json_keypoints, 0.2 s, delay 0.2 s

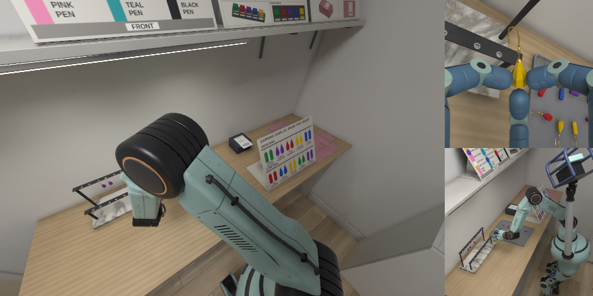R 538 214 133, 83 -20 -51, -16 -98 12, 13, tips 0 -15 133, 13 8 133, -11 7 131. Base. Camera 42 167 739, 61 -38 -70, -53 -85 0
{"arm": {"points": [437.9, 237.9, 194.8, 540.6, 229.7, 131.2, 535.4, 197.7, 135.3], "thumb": [0.0, -14.8, 132.6], "index": [13.2, 7.9, 132.5], "middle": [-11.1, 6.6, 131.0]}, "base": [0.0, 0.0, 0.000]}

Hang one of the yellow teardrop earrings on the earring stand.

{"arm": {"points": [496.9, 339.3, 211.1, 600.4, 306.2, 158.1, 588.4, 279.3, 159.5], "thumb": [0.0, -13.7, 131.6], "index": [10.9, 6.2, 130.9], "middle": [-11.2, 6.9, 130.9]}}
